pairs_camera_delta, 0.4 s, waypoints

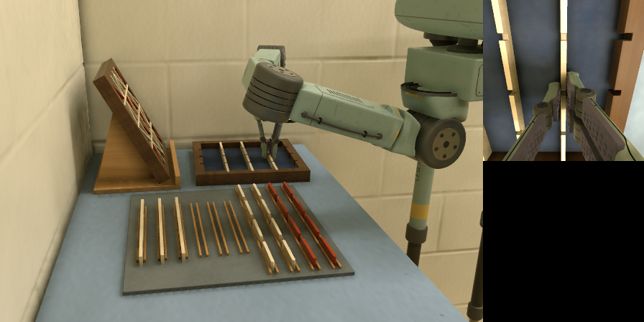R 73 -25 1392, -1 95 32, 99 -3 11, 7. Base. Camera 1281, 0 -95 -32

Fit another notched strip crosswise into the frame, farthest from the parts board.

position x=+0 y=+1 z=+1 rotation rx=+0.1 ry=+0.0 rz=+0.0 grip=+11
